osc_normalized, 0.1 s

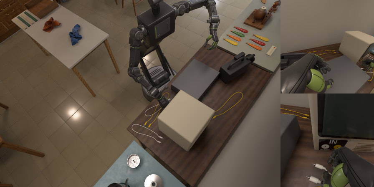R 530 -280 25, -10 43 -90, 98 -13 -18, 12, tips 17 28 106, 18 66 107, 6 43 74, -10 40 66, -21 39 60. L 421 213 290, 0 -71 -71, -100 0 0, 23, tips 15 -28 124, 21 -65 126, 4 -66 126, -13 -66 121, -27 -68 109. Base. Camera 1073 -720 1501, -46 17 -87, 56 81 -14

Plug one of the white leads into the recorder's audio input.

[0.003, 0.012, -0.006, 0.000, 0.000, 0.000, 0.74, 0.000, 0.000, 0.000, 0.000, 0.000, 0.000, 0.000, 0.000, 0.000, 0.000, 0.000, 0.000, 0.000, 0.000, 0.000, 0.000, 0.000, 0.000, 0.000, 0.000, 0.000, 0.52, 0.000, 0.000, 0.000, 0.000, 0.000, 0.000, 0.000, 0.000, 0.000, 0.000, 0.000, 0.000, 0.000, 0.000, 0.000, 0.000, 0.000, 0.000]
